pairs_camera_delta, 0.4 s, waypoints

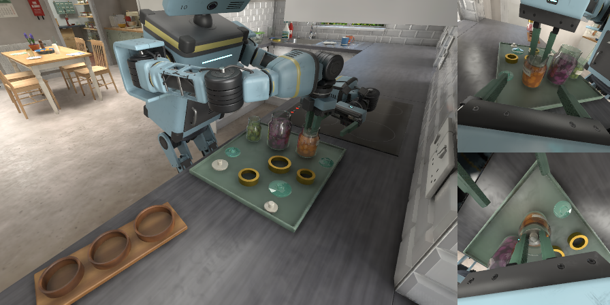R 283 -82 747, 2 81 59, 34 55 -77, 23. L 371 -97 796, -82 52 -24, -51 -49 71, 102. Base. Camera 1381, -2 -82 -57

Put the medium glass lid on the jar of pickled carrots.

R: position x=+0 y=-10 z=-7 rotation rx=+0.0 ry=-0.1 rz=-0.1 grip=+7 | L: position x=+0 y=+0 z=+0 | base forward=+0 left=+0 turn_left=+0.0
